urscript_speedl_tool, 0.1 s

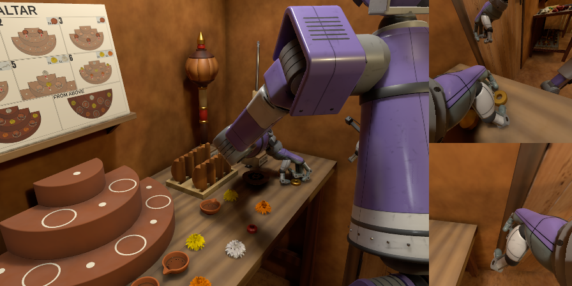R 509 494 1054, -26 91 31, 77 0 64, 30, tips 16 16 107, 16 78 108, 6 43 74, -10 40 66. L 283 562 996, 10 91 -39, -98 2 -21, 28, tips 16 -17 107, 16 -76 107, 6 -44 74, -10 -40 66. Base. Camera 562, -1 37 93, 100 2 0

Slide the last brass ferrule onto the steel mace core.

speedl(in_tool([0.000, 0.000, 0.000, 0.00, 0.00, 0.00]), a=5) # right
rq_move(174) # right
set_thumb([0.000, 0.000, 0.000]) # right
set_index([0.000, 0.000, 0.000]) # right
set_middle([0.000, 0.000, 0.000]) # right
set_ring([0.000, 0.000, 0.000]) # right
speedl(in_tool([0.000, 0.001, 0.007, 0.00, 0.00, 0.00]), a=5) # left
rq_move(183) # left
set_thumb([0.000, 0.000, 0.000]) # left
set_index([0.000, 0.000, 0.000]) # left
set_middle([0.000, 0.000, 0.000]) # left
set_ring([0.000, 0.000, 0.000]) # left
set_base([0.000, 0.000, 0.00])
